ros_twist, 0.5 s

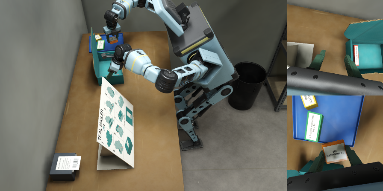R 574 -259 107, 6 -16 -99, -94 -33 0, 57. L 612 187 183, 48 -12 -87, -21 -98 2, 56. Base. Camera 524 1439 1323, -6 -68 -74, -99 13 -4

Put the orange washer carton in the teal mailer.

right_twist: {linear: {x: 0.008, y: 0.168, z: 0.044}, angular: {x: 0.00, y: 0.00, z: 1.36}}
right_gripper: {position: 0.055}
left_twist: {linear: {x: 0.000, y: 0.000, z: 0.000}, angular: {x: 0.00, y: 0.00, z: 0.00}}
left_gripper: {position: 0.056}
cmd_vel: {linear: {x: 0.000, y: 0.000}, angular: {z: 0.000}}
